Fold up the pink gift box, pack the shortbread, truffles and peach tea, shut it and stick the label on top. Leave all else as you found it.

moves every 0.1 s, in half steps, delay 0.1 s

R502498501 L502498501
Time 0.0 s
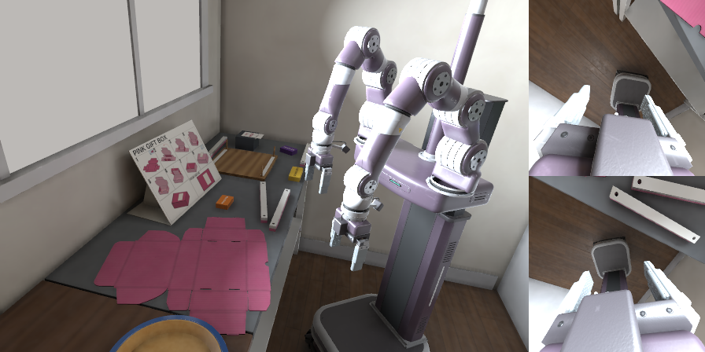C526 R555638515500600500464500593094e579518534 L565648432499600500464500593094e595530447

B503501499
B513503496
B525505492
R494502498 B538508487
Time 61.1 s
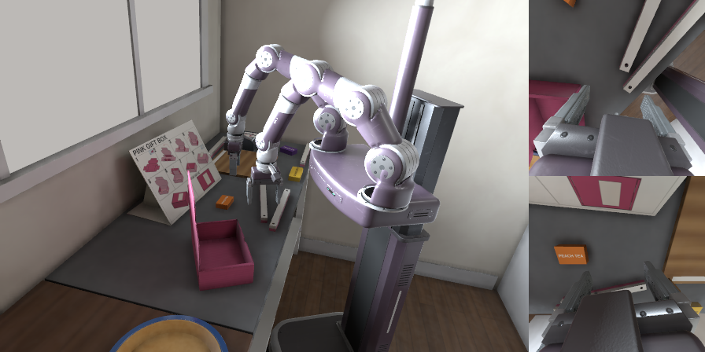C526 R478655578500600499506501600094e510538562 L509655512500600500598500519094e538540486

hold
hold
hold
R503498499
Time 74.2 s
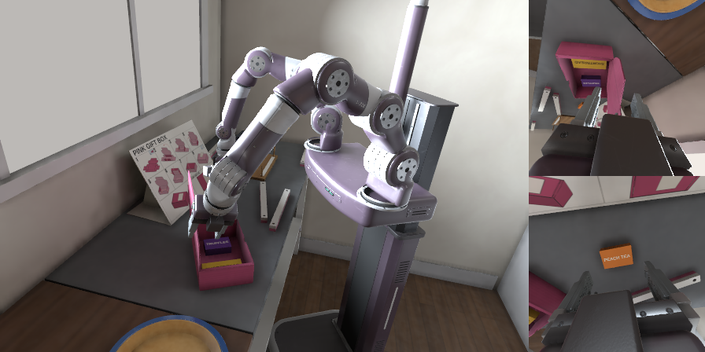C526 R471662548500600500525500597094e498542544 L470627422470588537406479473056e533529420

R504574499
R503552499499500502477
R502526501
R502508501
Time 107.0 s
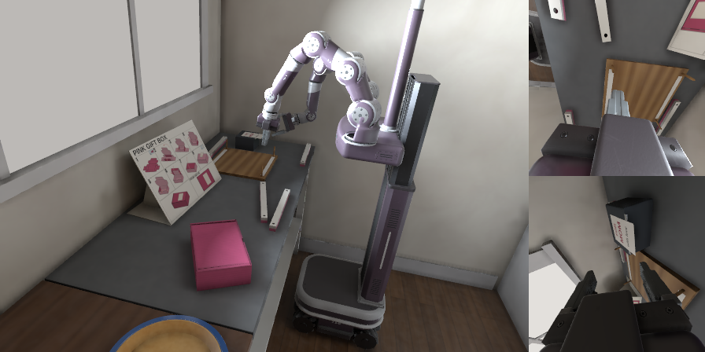C526 R516646704406535497535593490079e580558696 L509637613489599510405486527000e552526585

R474572525510498537500
R464562525509498535460
R455542518507500524475
R454518511504502512500
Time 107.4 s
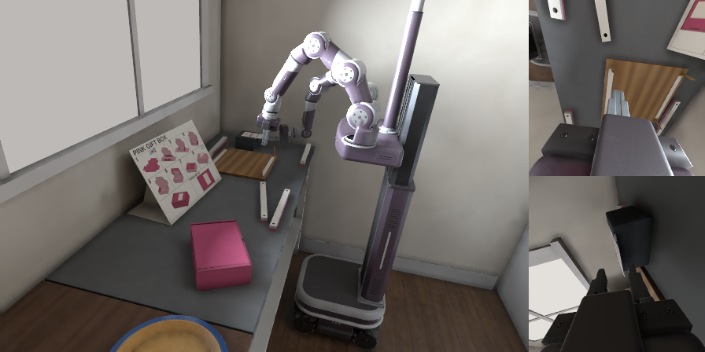C526 R509661709401512496512599497027e578585700 L509638613489599510405486527000e553526584

R471502505
R490498499
R501498498500500500500
R503498499500500500474
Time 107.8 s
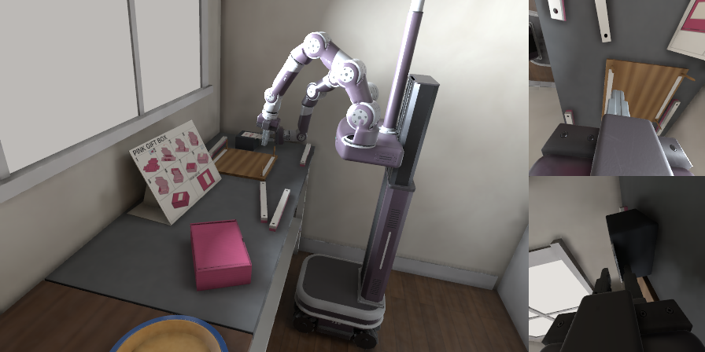C526 R504662710400509497509600498026e575591699 L509638613489599510405486527000e553526584

hold
hold
hold
R501496498
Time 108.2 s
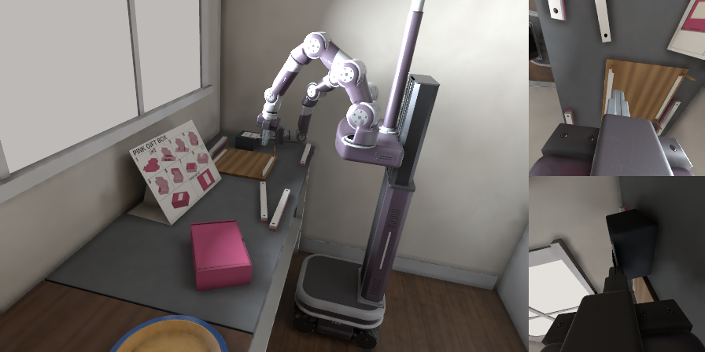C526 R504662711400509497509600498000e575591699 L509638613489599510405486527000e553526584

R501480498
R503464497
R506452496
R510446495
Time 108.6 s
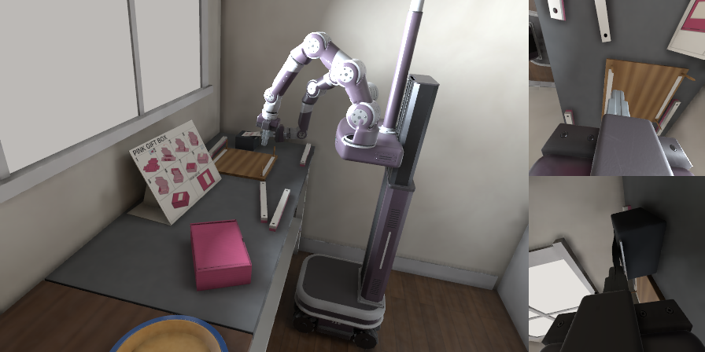C526 R504658710400509497509600498000e575588699 L509638613489599510405486527000e553526584

R521442482
R532444464
R529462436
R521482410
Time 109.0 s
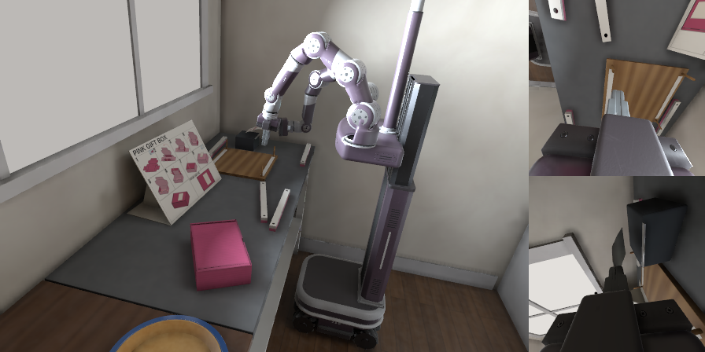C526 R509647706400509497509600498000e577576698 L509638613489599510405486527000e553526584

R516496395
R513498392
R514500393
R514500393
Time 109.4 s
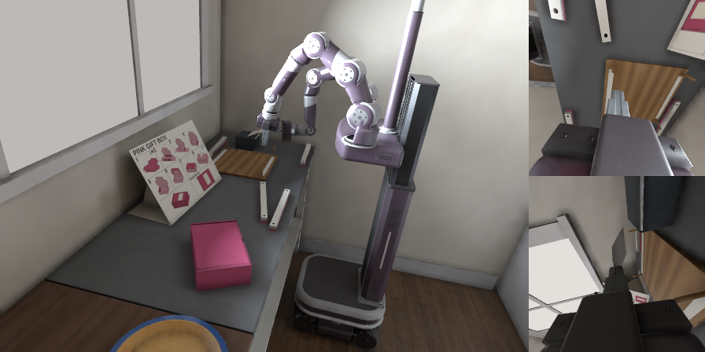C526 R512646684400509497509600498000e572572687 L509638613489599510405486527000e553526584

R514500393500500500500
R514500393
R514500395502500501500
R514498395
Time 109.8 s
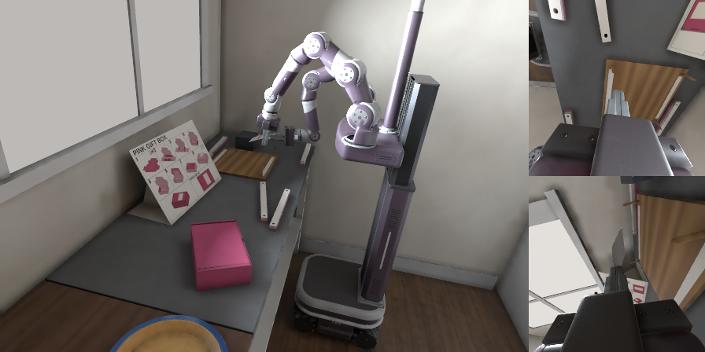C526 R514646662400509498509600498000e565573669 L509638613489599510405486527000e553526584

R514500395
R513500396
R513500409
R510498429
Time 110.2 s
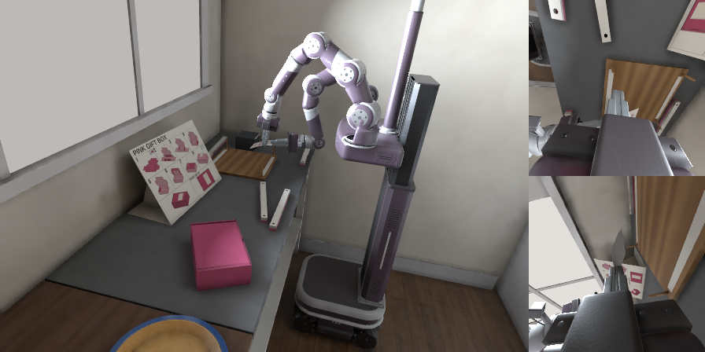C526 R517647640400509498509600498000e562575643 L509638613489599510405486527000e553526584

R506498460
R503498486
R503500499500502500500
hold
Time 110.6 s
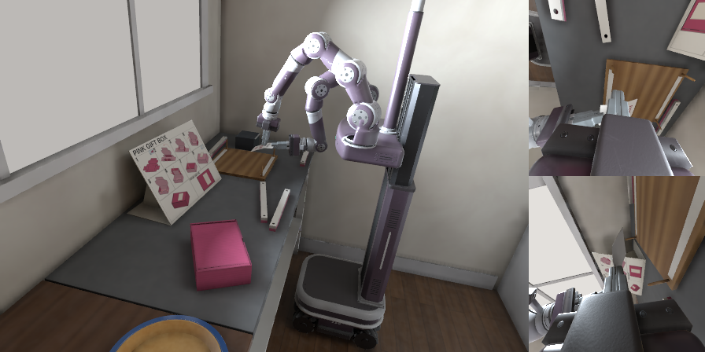C526 R518646632400509498509600498000e564575630 L509638613489599510405486527000e552526584

R502498501
hold
hold
hold
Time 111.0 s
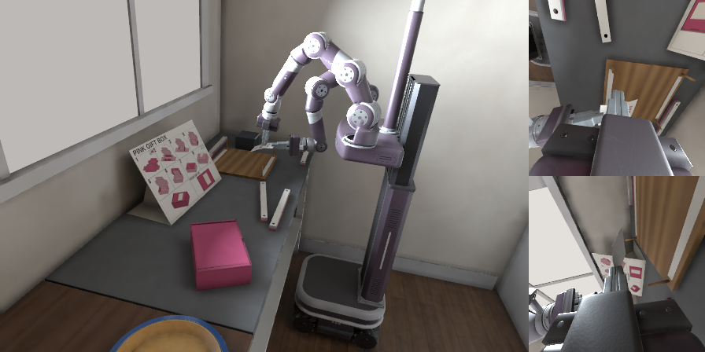C526 R518647633400509499509600498000e565575630 L509638613489599510405486527000e553526584

R502500501
hold
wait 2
B501502501
B502508505
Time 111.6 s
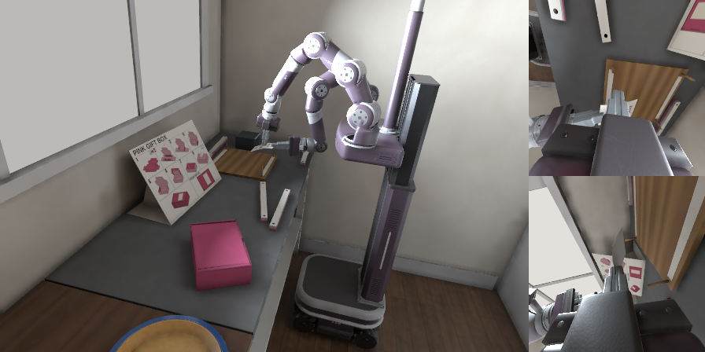C526 R518647633400509499509600498000e564575630 L509638613489599510405486527000e553526584

B505517512
R499498496 B508526519
B510534524
B512542529
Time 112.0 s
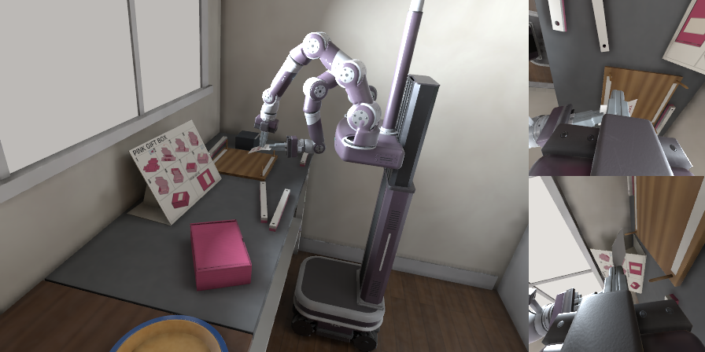C526 R514647624400509495509600498000e560575622 L505637604488599509404486525000e549527576

B514550535
B516556539
B517561543
B518565546
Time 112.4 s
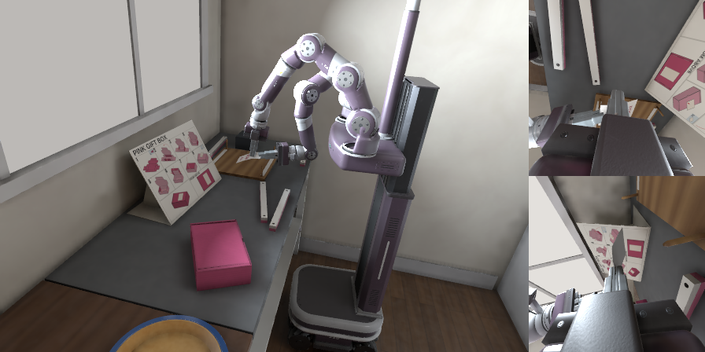C526 R501647595401509486509600499000e548575598 L495638574487599508402486515000e542526551

B518567547
B519569548
B519569549
B518568548
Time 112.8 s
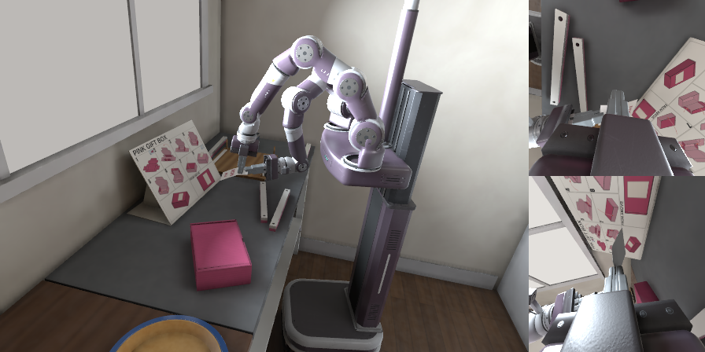C526 R489647552404509472509600500000e535575562 L485638530486599507401486501000e535526515

B518566546
B517563544
B516558541
B514552537
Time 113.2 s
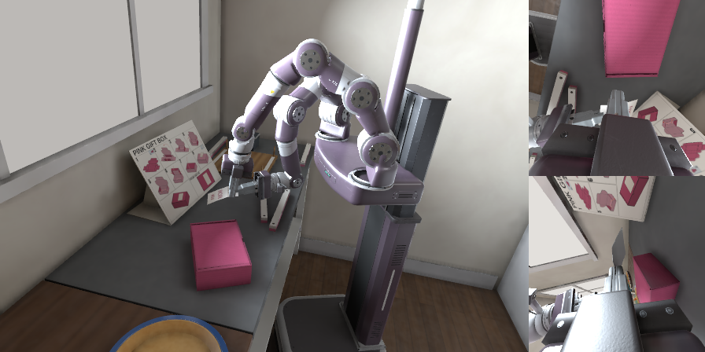C526 R482647508409509460509600502000e527575524 L482638486486599505402486488000e534526478

B513545532
B511537526
B509529521
B506520514
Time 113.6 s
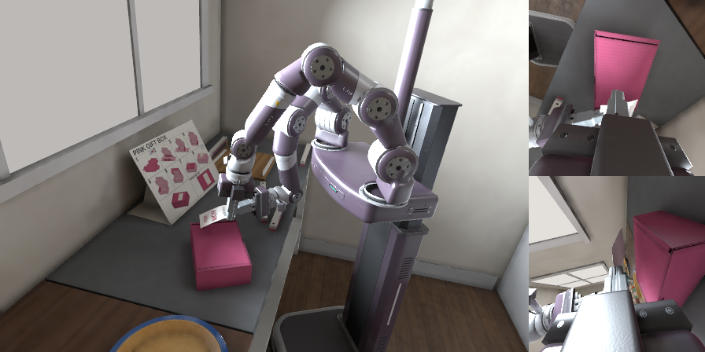C526 R482647477413509451509600503000e524575497 L484638455485599504403486478000e536526452

B504512508
hold
hold
hold
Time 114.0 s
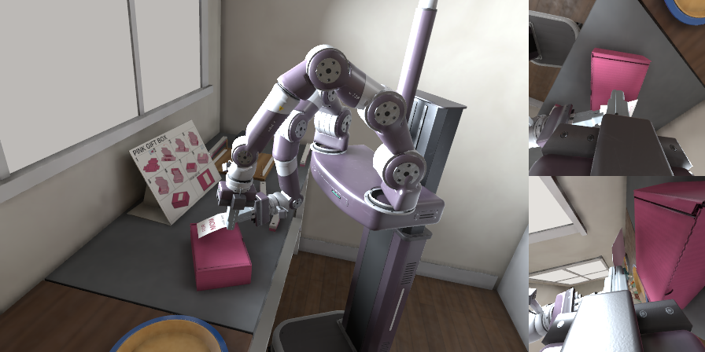C526 R482647467415509449509600503000e524575489 L484638446485599503404486476000e537526444

hold
hold
R510520497500498500500 L474518525515500501500
R517540495 L447536555529502502500
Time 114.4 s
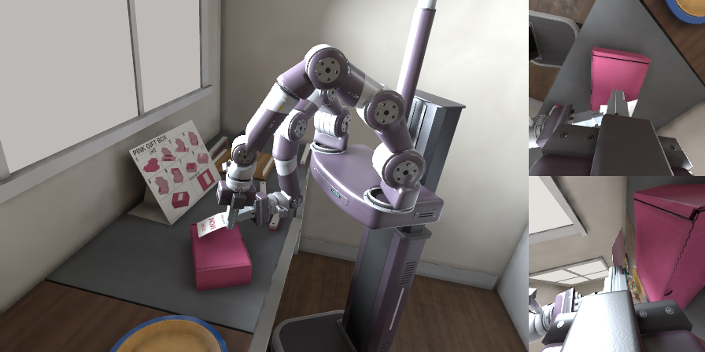C526 R482647468415509449509600503000e524575489 L484638446485599503404486476000e536526444

R511546498503498491500 L427548574537504503500
R504540499505500479500 L423550579539502505500
R504530501508500471500 L432554572536502506500
R506522502510500465500 L446558557530502504500
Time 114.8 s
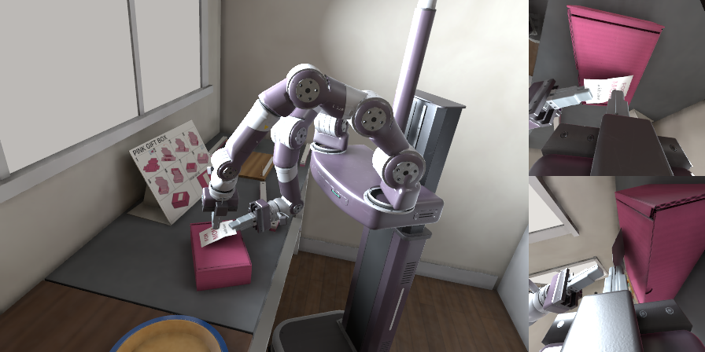C526 R484655467416516448516599504000e524580488 L471647459485595526404491475000e526540444

R504514501510500465500 L470558532520502505500
R502510501508500471500 L490552511
R502504501504500482500 L501536503
R502500501503500492500 L502522501
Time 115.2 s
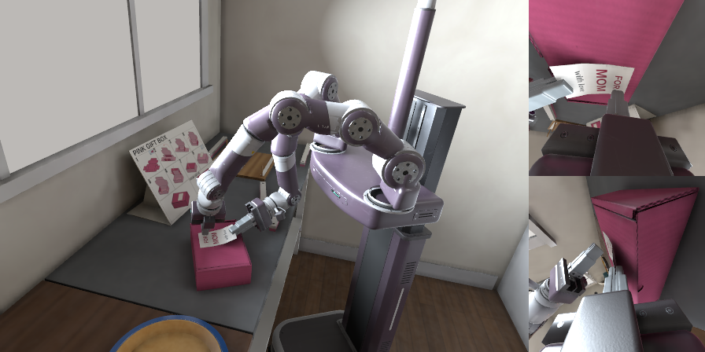C526 R484659467422538450538592511000e523570489 L463659467484591539403493475000e519554444

L502512501
R502498501500500500512 L502510501500498500500
L502508501
hold
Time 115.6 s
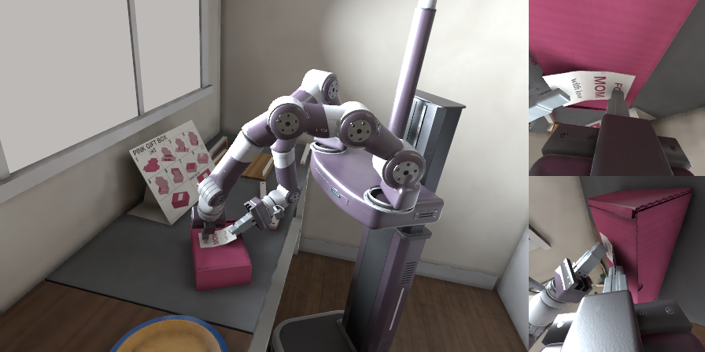C526 R484660467424541450541591511008e522568490 L464662467483590540404493475000e518557444

hold
R503496503
R510484525499500502500
R516472550499500504504
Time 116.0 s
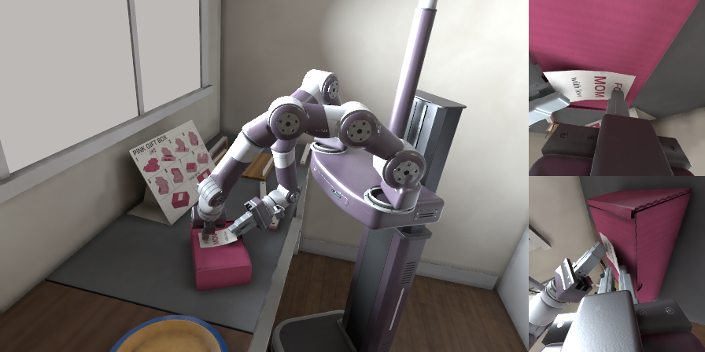C526 R485659468424541450541590511012e522568490 L464662467483590540404493474000e518557444

R496468577497500509500
R469470595494500517507
R457472606493500519500 L506498502
R458470608495500515508 L513488505
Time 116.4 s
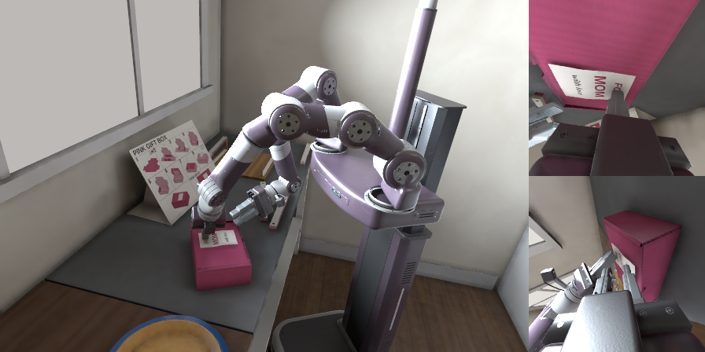C526 R483654482421535449535593510023e514568503 L463662467483590540404493474000e518557444

R460468609495500513500 L535484510
R462468609495500515507 L557488514
R464470608495500515500 L549500511
R466472603495500513507 L528510506
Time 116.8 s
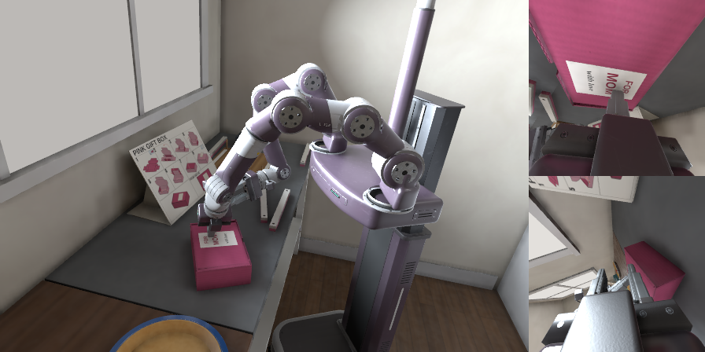C526 R474648505418525448525597507038e506567537 L469660469483590539404493474000e521552445

R469478582499502510500 L508516501
R476484562499502508505 L503514499
R486490533 L503508499
L504504499
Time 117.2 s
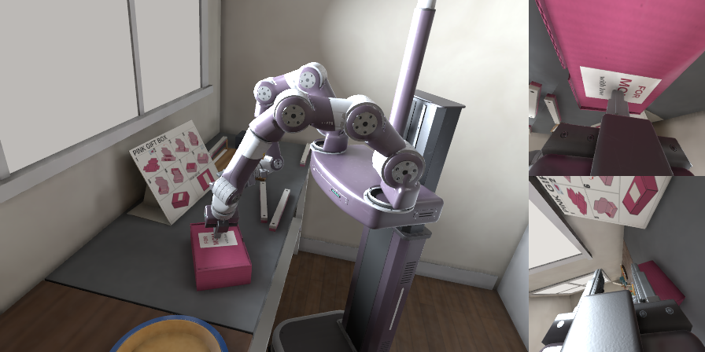C526 R468644524416517448517598505050e510566558 L473662470483590539404493474000e521553445

R500498500500500500500 L506494500
L515484501
L535482508
L555490513
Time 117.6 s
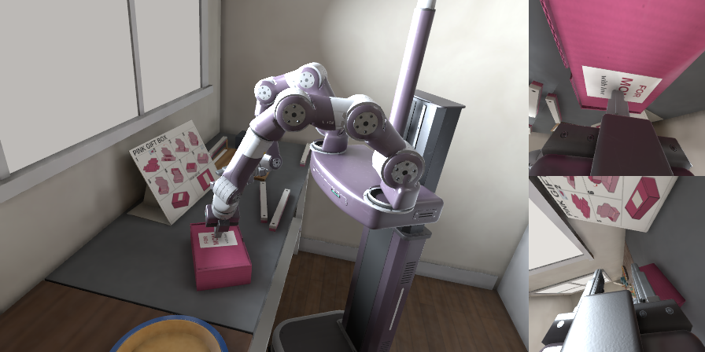C526 R467643526416517448517598505050e510566559 L474661470483590539404493474000e522551446

L547502510
L526512505
L508516501
L503512499
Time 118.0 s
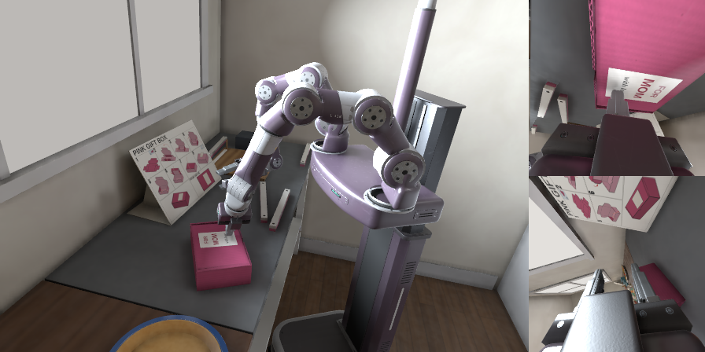C526 R467643526416517448517598505050e510566559 L482661472483590539404493474000e526549447

L503506499
L503498499
L503474497
L503444492498500499500
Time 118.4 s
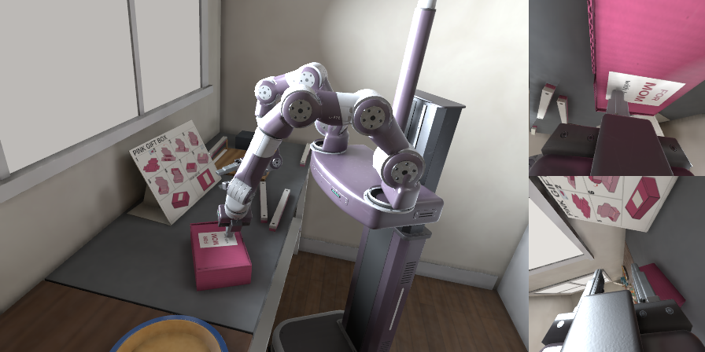C526 R467643526416517448517598505050e510566559 L482663472483590539404493474000e525550447

L505426468494500500500
L511426438487500500516
L515434414481498500500
L516442400477498498523
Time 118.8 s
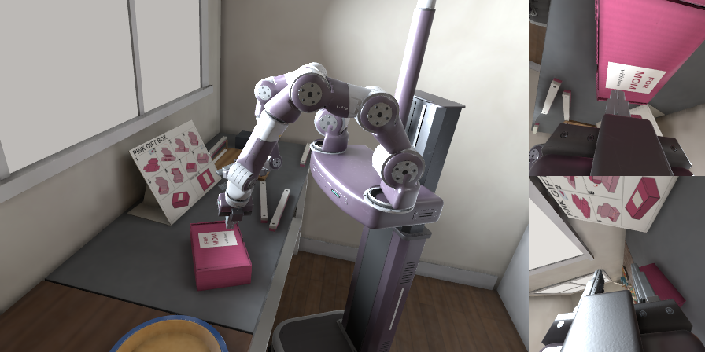C526 R467643526416517448517598505050e510566559 L483650466483592535404492474015e530538444

L516446395477498498500
L516448400479498499532
L514456418481498500500
L510466436484498498500
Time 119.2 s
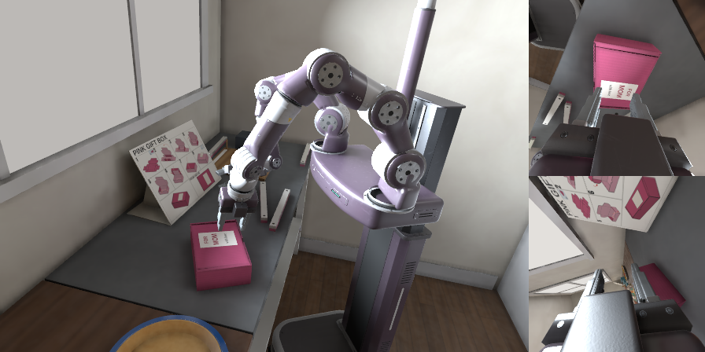C526 R467643525416517448517598505050e510566559 L485638445482596521404488474068e537527437

L507482462490500499500
R503498499
hold
hold
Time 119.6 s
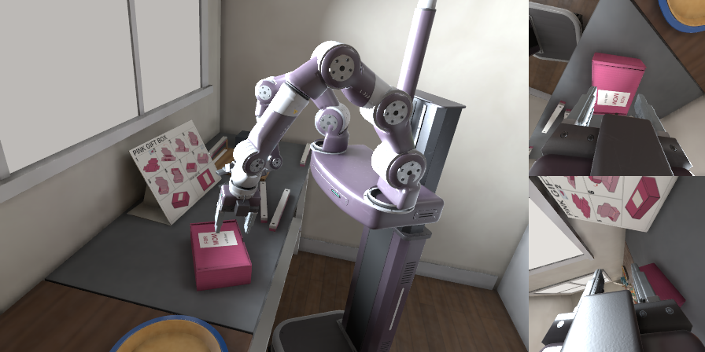C526 R467643525416517448517598505050e510566559 L487634437482597514404486475070e540524435

L503498499
hold
L501498498
R503498499
L501498498
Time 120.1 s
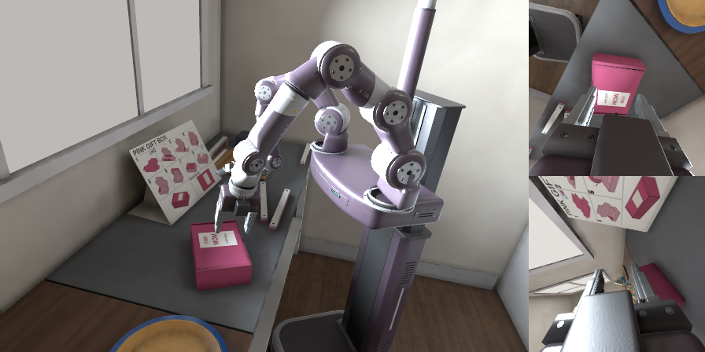C526 R467643525416517448517598505050e510566559 L487634437483598513404486475070e540524435

hold
hold
R503498499
hold
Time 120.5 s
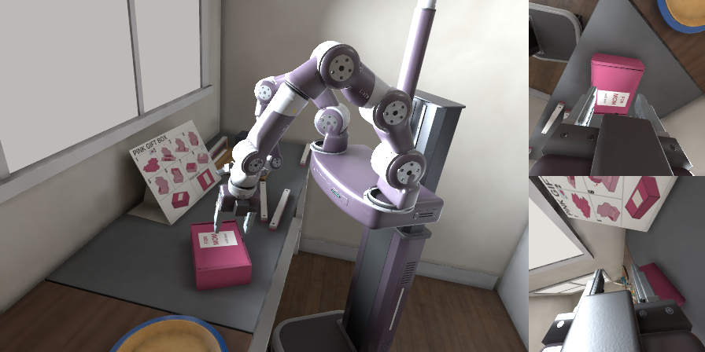C526 R467643525416517448517598505050e510566559 L486634436483598513404486475070e540524435

hold
hold
hold
hold
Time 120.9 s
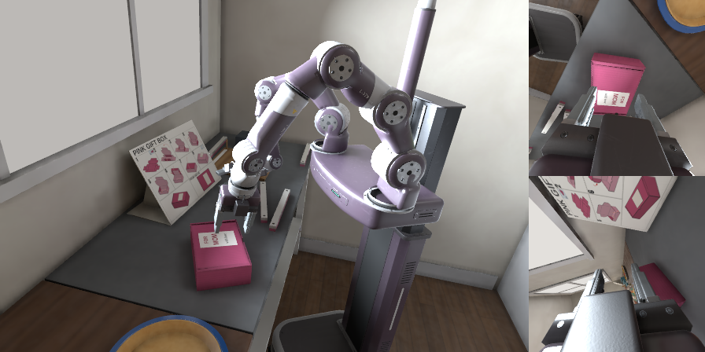C526 R467643525416517448517598505050e510566559 L486634437483598513404486475070e540524435

done
